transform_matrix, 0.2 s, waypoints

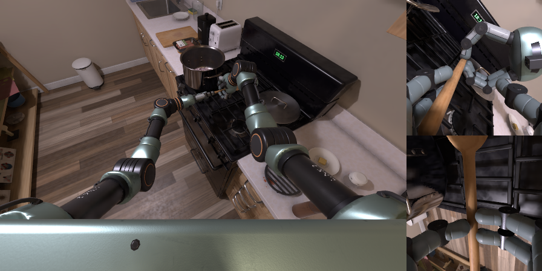R 762 -91 1086, 46 28 -84, -76 -36 -54, 5, tips 0 -13 130, 12 9 131, -12 9 131. L 706 -24 1115, 51 -85 -12, -55 -43 71, 48, tips 0 33 145, 12 -32 146, -12 -32 147. Base. Head 0 57. Camera 126 0 1649, 54 0 -84, 0 -100 0
right matrix: 0.454 -0.761 0.464 0.762 -0.890 -0.362 0.277 -0.091 -0.043 -0.539 -0.841 1.086; gripper: 0.005; thumb: 0.000 -0.013 0.130; index: 0.012 0.009 0.131; middle: -0.012 0.009 0.131
left matrix: 0.659 -0.555 0.508 0.706 0.292 -0.434 -0.852 -0.024 0.693 0.710 -0.124 1.115; gripper: 0.048; thumb: 0.000 0.033 0.145; index: 0.012 -0.032 0.146; middle: -0.012 -0.032 0.147
base: 0.000 0.000 0.000
head: 0.000 0.998

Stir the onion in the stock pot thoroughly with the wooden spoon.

right matrix: 0.454 -0.761 0.464 0.762 -0.890 -0.362 0.277 -0.090 -0.042 -0.539 -0.841 1.086; gripper: 0.000; thumb: 0.000 -0.007 0.126; index: 0.012 0.005 0.128; middle: -0.012 0.004 0.128
left matrix: 0.659 -0.554 0.509 0.706 0.293 -0.434 -0.852 -0.027 0.693 0.710 -0.124 1.115
